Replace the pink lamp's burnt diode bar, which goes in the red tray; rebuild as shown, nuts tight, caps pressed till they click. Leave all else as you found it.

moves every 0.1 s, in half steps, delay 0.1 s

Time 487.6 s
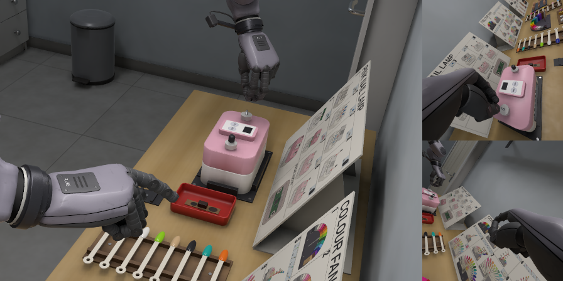C532 R484617382544588520579452537000t532578595i526610622m505541564r489537559l473536554e368570378 L534648540500600500454500589004t515463624i521447625m505441625r488457556l472460551e456560567

L494508498
L494514498
L497518500
L502520501
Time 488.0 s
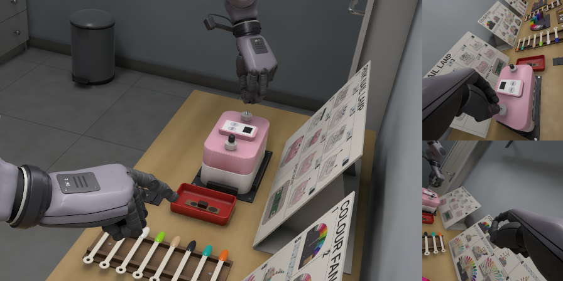C532 R484617382544588520579452537000t532578595i526610622m505541564r489537559l473536554e368570378 L533651539500600500454500589004t515463624i521447625m505441625r488457556l472460551e455561565

L500520500
L500516500
L500512500
L501508498501500498500t500491497i500503499m500508496
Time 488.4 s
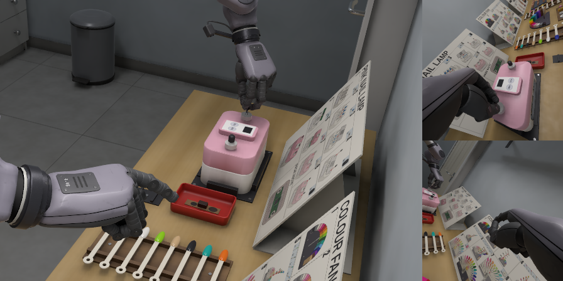C532 R484617382544588520579452537000t532578595i526610622m505541564r489537559l473536554e368570378 L534654539500600500454500589004t515463624i521447625m505441625r488457556l472460551e456564562

L498508499
L499508502
L502508501
hold
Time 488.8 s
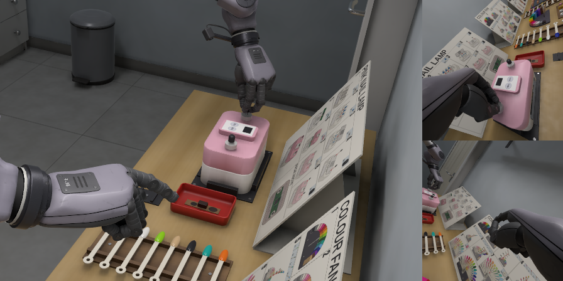C532 R484617382544588520579452537000t532578595i526610622m505541564r489537559l473536554e368570378 L534656539500600500454500589004t515464624i521447625m505441625r488457556l472460551e456565561

L500502500
hold
hold
Lt501492498i500502500m500505498
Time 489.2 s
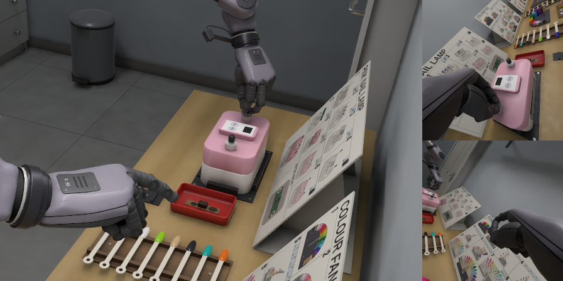C532 R484617382544588520579452537000t532578595i526610622m505541564r489537559l473536554e368570378 L534656539500600500454500589004t515464624i521447625m505441625r488457556l472460551e456565561

Lt500497499i500501500m500502499
Lt500501500i500500499m500499500
Li500499500
Lt500501500m500499500
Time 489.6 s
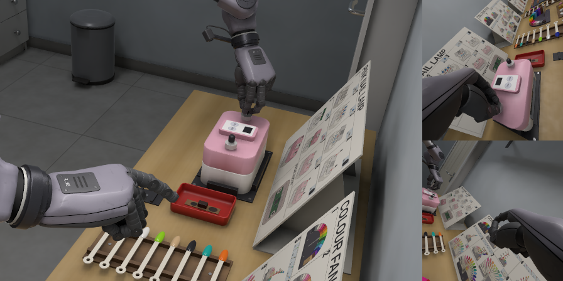C532 R484617382544588520579452537000t532578595i526610622m505541564r489537559l473536554e368570378 L534656539500600500454500589007t514465624i521446625m505440625r488457556l472460551e456565561

Li500498500
Lt500503500i500497500m500497500
Lt500505500i501491500m500495500r500501503l500501502
Li501491500r500501505l501502505
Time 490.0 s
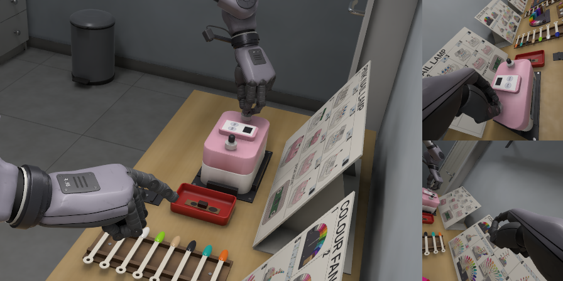C532 R484617382544588520579452537000t532578595i526610622m505541564r489537559l473536554e368570378 L534656539500600500454500589014t514468624i521442625m505437625r488458557l472460551e456565561

Lm500498500r500501505l501502506
L500498500i500498500m500501500r500501505l500502505
L502492501r500501505l500501504
L502486501r500501504
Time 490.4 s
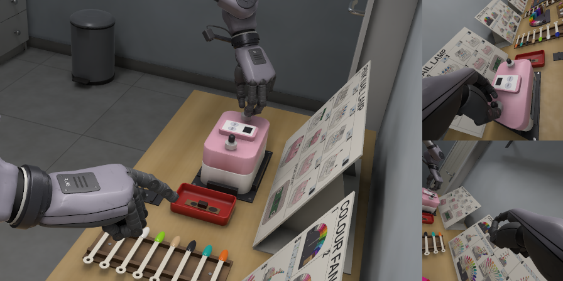C532 R484617382544588520579452537000t532578595i526610622m505541564r489537559l473536554e368570378 L534656539500600500454500589019t514470624i522436625m505435625r489459564l473463558e456565561

L500484503
L500486503
L502492501
hold
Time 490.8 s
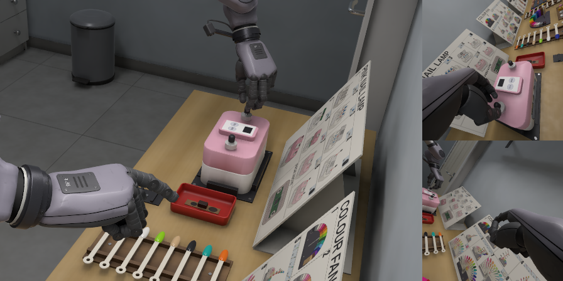C532 R484617382544588520579452537000t532578595i526610622m505541564r489537559l473536554e368570378 L534653540500600500454500589019t514471624i522436625m505436625r489460566l473463559e456563563

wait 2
Lt501497500i500502500m500503500
Lt501495500i500504500m500505500
Lm500505500
Lt500496500i500504500m500505500
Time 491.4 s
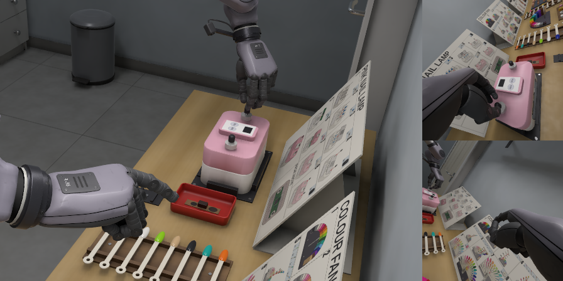C532 R484617382544588520579452537000t532578595i526610622m505541564r489537559l473536554e368570378 L534653540500600500454500589011t515467624i522439625m505440625r489460566l473463559e456563563

Lt500496500i500504500m500505500
Lt500496500i500504500m500505500
Lt500496500i500504500m500505500
Lt500496500i500504500m500505500
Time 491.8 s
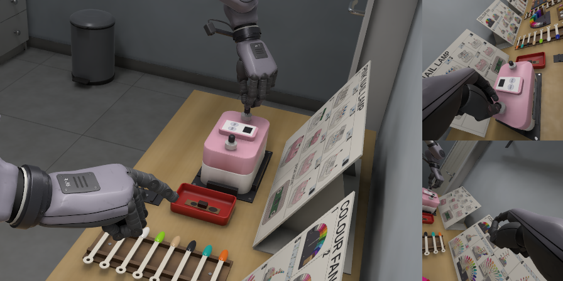C532 R484617382544588520579452537000t532578595i526610622m505541564r489537559l473536554e368570378 L534653540500600500454500589001t515462624i521444625m505446625r489460566l473463559e456563563

Lt500496500i500505500
Lm500501500
L500502500t500493498i500504499m500504498
L500510500t502483493i499509496m500508495r500500497l500500498
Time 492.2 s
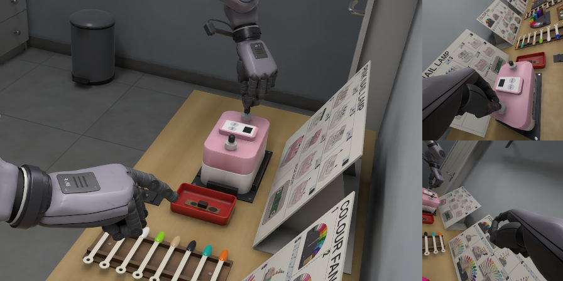C532 R484617382544588520579452537000t532578595i526610622m505541564r489537559l473536554e368570378 L534653540500600500454500589000t515459624i521448626m505450625r489460566l473463559e456563563

L500516500t502481492i499510496m500509495
L498516499t501491497i500505498m500504499r500500497l500500497
L497516500t501495499i500503499m500502501r500500497
L494516501m500501500l500500498
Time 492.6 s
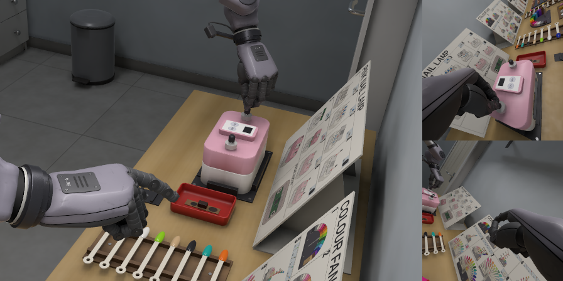C532 R484617382544588520579452537000t532578595i526610622m505541564r489537559l473536554e368569378 L535654540501600500454501589000t516457624i521448625m505453623r489460562l473463556e457564562

Lt500494498m500501500r500499499l500499499
Lt500493497i500505498m500502499
Lt500492497
Lt500491497i500506498m500503499
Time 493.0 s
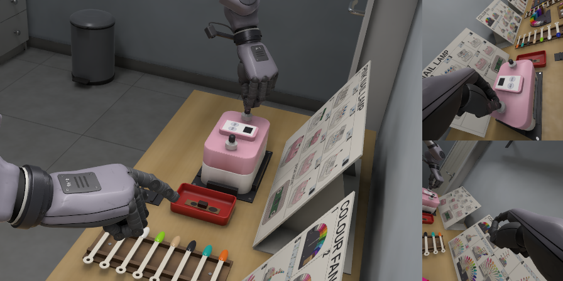C532 R485617382544588520579452537000t532578595i526610622m505541564r489537559l473536554e368570378 L535655540501600500454500589000t516457624i521447625m505453624r488459561l473462555e457564562

Lt501489496
Li499507497m500504498
Lt500490496i500506497m500503498
Lt500498498i500500499m500496500r500501502l500500502
L493514500t499508500i501493500m500488501r500501504l500501504
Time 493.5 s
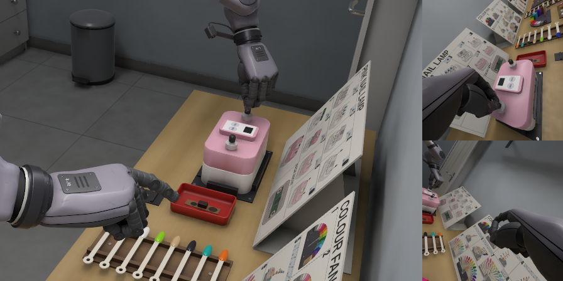C532 R485617382544588520579452537000t532578595i526610622m505541564r489537559l473536554e368570378 L535655540501600500454500589000t516457623i521446625m505453623r488459561l473462555e457564562

Lt499512501i501491500m500485502r500501505l500501504
Lt499514502i501491500m500484503
Lt499510502i501492501m500484505
Lt500503501i500495501m500485505
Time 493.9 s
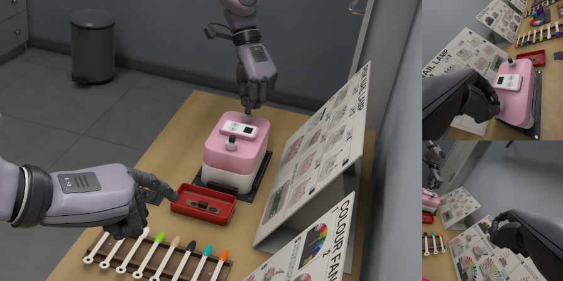C532 R484617382544588520579452537000t532578595i526610622m505541564r489537559l473536554e368570378 L534656540501600500454500589013t515468624i522437625m505442623r489460566l473463559e457565561

Li500499500m500496501
L502500501i500502500m500503500
L502502501m500505499
L500504500
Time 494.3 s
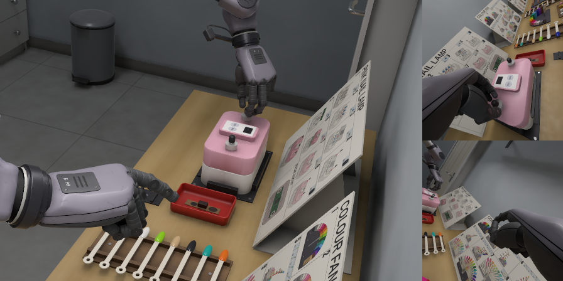C532 R484617382544588520579452537000t532578595i526610622m505541564r489537559l473536554e368570378 L534657540500600500454500589019t515470625i522436625m505436626r489460566l473463559e457565561

Li500501500
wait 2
Lt500495499i500503500m500503500
Lt500493499i500505500m500505500
Lt500494500
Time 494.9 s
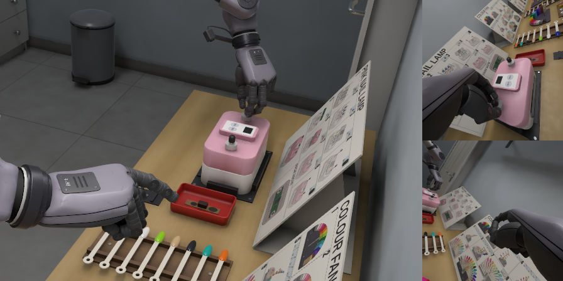C532 R484617382544588520579452537000t532578595i526610622m505541564r489537559l473536554e368570378 L534657540500600500454500589012t515466624i522439625m505439625r489460566l473463559e457565560

Lt500496500i500501500m500499500
Lt500499499i500502499m500501499
Lt501492497i500506498m500505498r500500498l500499499
Lt502485494i499509497m500510496r500500497l500500497
Lt501488496i499507498m500507497r500500497
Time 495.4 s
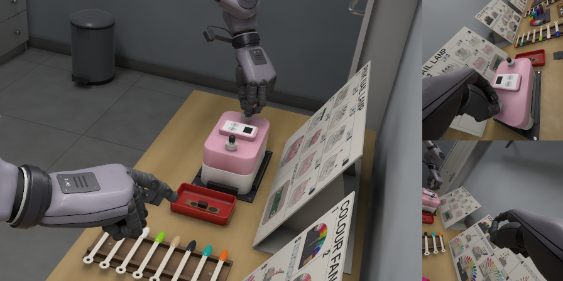C532 R484617382544588520579452537000t532578595i526610622m505541564r489537559l473536554e368570378 L534657540500600500454500589006t515463624i521442625m505442625r489460564l473462558e457565560

Lr500500497l500500498
L500496500i499507498r500500497l500500498
Lt501488496r500500497l500500498
Lt501487495r500500497l500500498
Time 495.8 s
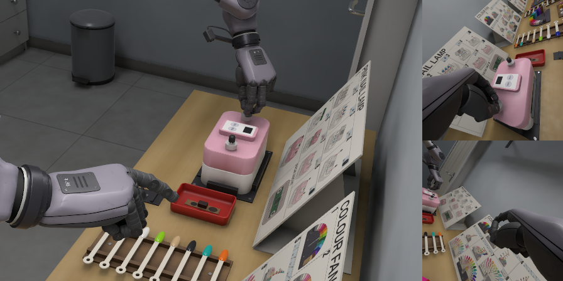C532 R484617382544588520579452537000t532578595i526610622m505541564r489537559l473536554e368570378 L534657540500600500454500589006t515463624i521442625m505442625r489460561l473462556e457565560

Lt502485494i499508497m500507497r500499497l500499498
Lt502483494i499509497m500508497l500499498
Li499509496r500499498l500499498
Lt501491497i500505498m500505498r500500499l500500499
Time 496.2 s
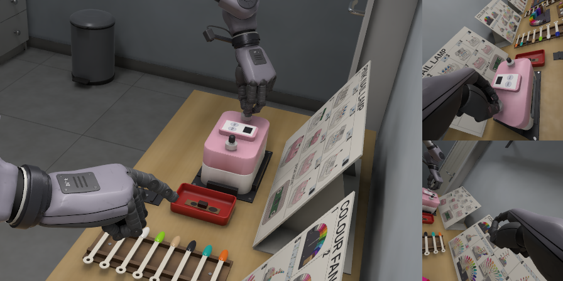C532 R484617382544588520579452537000t532578595i526610622m505541564r489537559l473536554e368570378 L534657540500600500454500589005t515462624i521442625m505442625r488459557l473461552e457565560

Lt500499500i500501500m500500499r500501501l500501501
Lt500501500i500499501m500499500
Li500499500r500500501l500500501
Lt500500499m500499499
Lt500500499i500499499m500499499
Lt500504500i500495500m500495500
Lt500509500i501492500m500493501r500501504l500500503
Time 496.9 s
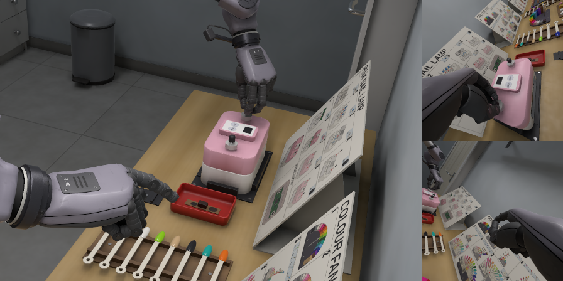C532 R484617382544588520579452537000t532578595i526610622m505541564r489537559l473536554e368570378 L534656540500600500454500589012t515466623i522439625m505438624r488459558l473462554e457565561

Lr500501506l500501504
Lt500505500i500497500l500501504
Lt500502501r500500504l500500503
hold
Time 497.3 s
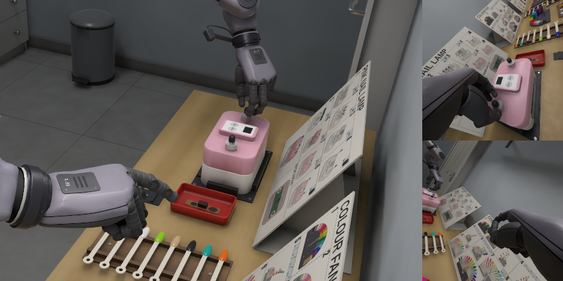C532 R484617382544588520579452537000t532578595i526610622m505541564r489537559l473536554e368570378 L534656540500600500454500589026t515474624i522432625m505433625r489460565l473463559e457565561

L500496500
L500488500
L500484500
hold
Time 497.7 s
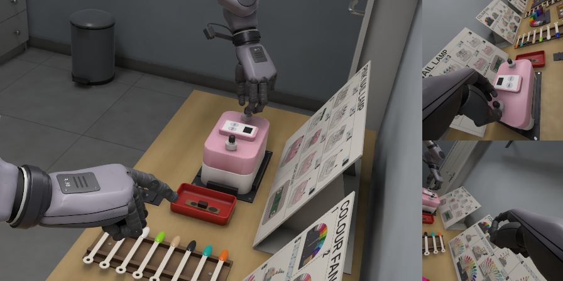C532 R484617382544588520579452537000t532578595i526610622m505541564r489537559l473536554e368570378 L534654540500600500454500589026t515474625i522433625m505433625r489460566l473462559e456564562

L500498500
hold
hold
L499488502
L499474502
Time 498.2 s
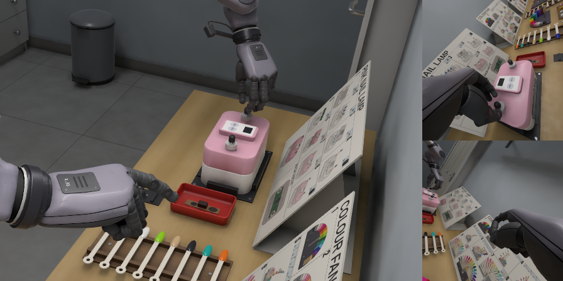C532 R484617382544588520579452537000t532578595i526610622m505541564r489537559l473536554e368570378 L534653540500600500454500589026t515474625i522433625m505433625r489460566l473462559e456563563

L499452504
L495432511
L484422533
L473426552
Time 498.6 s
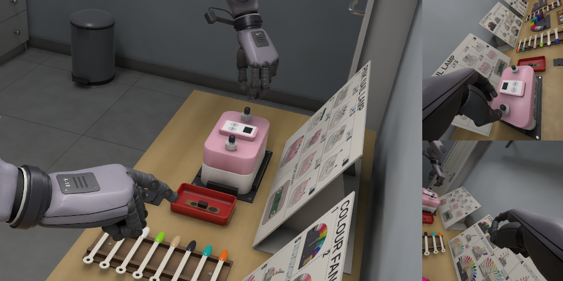C532 R484617382544588520579452537000t532578595i526610622m505541564r489537559l473536554e368569378 L533642542501600500454500589026t515474625i522433625m505433625r489460566l473462559e455548576

L473440552
L476454544
L479464537
L486472530
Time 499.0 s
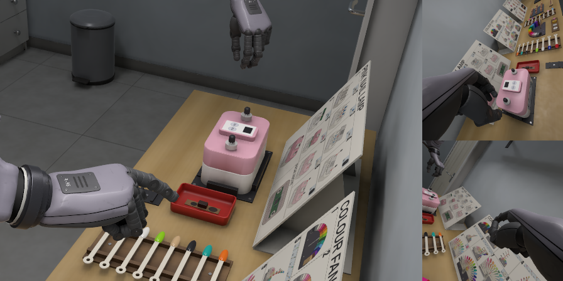C532 R484617382544588520579452537000t532578595i526610622m505541564r489537559l473536554e368569378 L527629553501600500454500589026t515474625i522433625m505433625r489460566l473462559e468518587

L494482518
hold
hold
hold
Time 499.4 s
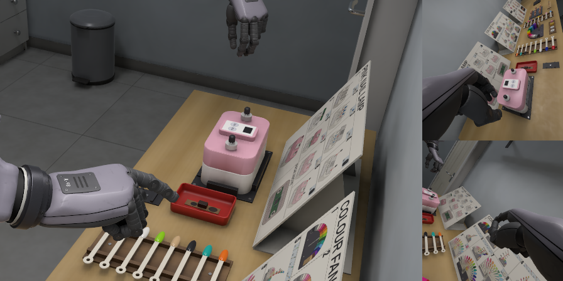C532 R484617382544588520579452537000t532578595i526610622m505541564r489537559l473536554e368570378 L526627555501600500454500589026t515474625i522433625m505433625r489460566l473462559e474511587

hold
hold
hold
hold
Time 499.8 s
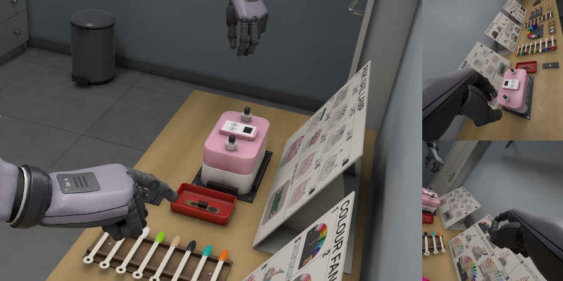C532 R484617382544588520579452537000t532578595i526610622m505541564r489537559l473536554e368570378 L526627555500600500454500589026t515474625i522433625m505433625r489460566l473462559e474511587

hold
hold
hold
hold
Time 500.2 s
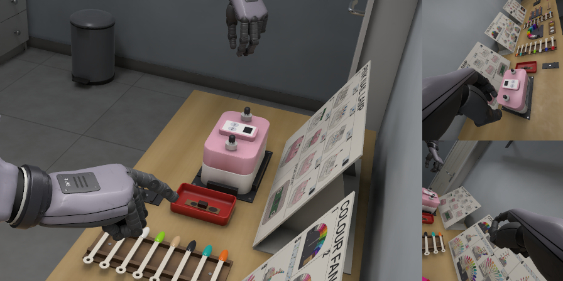C532 R484617382544588520579452537000t532578595i526610622m505541564r489537559l473536554e368570378 L526627555500600500454500589026t515474625i522433625m505433625r489460566l473462559e474511587

done
